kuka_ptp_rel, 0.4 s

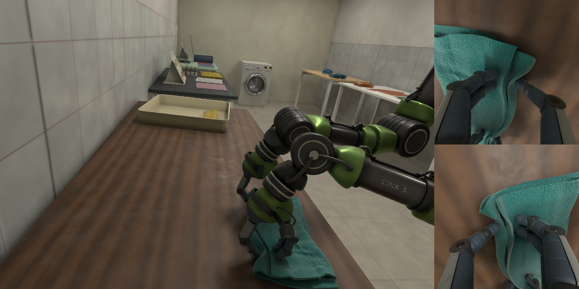R joints -19 15 86 -15 -70 -154, 576 -76 843, -11 0 -99, -99 10 11, 26, tips 0 -20 145, 12 23 147, -12 22 147. L joints -17 14 87 -16 -71 -152, 574 97 842, -11 0 -99, 98 18 -11, 30, tips 0 23 145, 12 -24 146, -12 -24 146. Torso joints 661. Base. Camera 697 538 1249, 1 -93 -37, -99 -5 10

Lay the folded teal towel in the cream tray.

R: PTP_REL {A1 -0.14, A2 -0.77, A3 1.13, A4 -0.04, A5 -0.37, A6 0.04}
R: GRIP(4.8)
R: SET_thumb({thumb_x 0.0, thumb_y 4.7, thumb_z 0.4})
R: SET_index({index_x 0.0, index_y -4.5, index_z 0.3})
R: SET_middle({middle_x 0.0, middle_y -3.9, middle_z 0.2})
L: PTP_REL {A1 -0.20, A2 -0.67, A3 0.98, A4 -0.07, A5 -0.35, A6 0.10}
L: GRIP(17.4)
L: SET_thumb({thumb_x 0.0, thumb_y -5.2, thumb_z 0.2})
L: SET_index({index_x 0.0, index_y 3.4, index_z -0.1})
L: SET_middle({middle_x 0.0, middle_y 4.6, middle_z 0.2})
